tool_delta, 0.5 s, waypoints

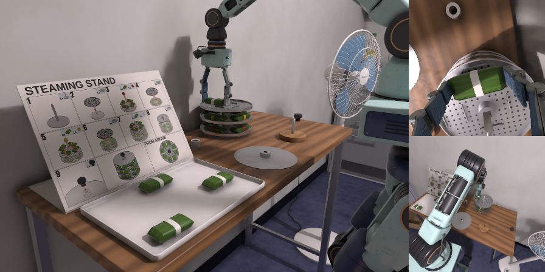R 43 233 1152, 0 100 0, -77 0 64, 89. Base. Camera 379, 0 31 95, 100 -1 0

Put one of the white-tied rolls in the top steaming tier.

R500500514500500501514
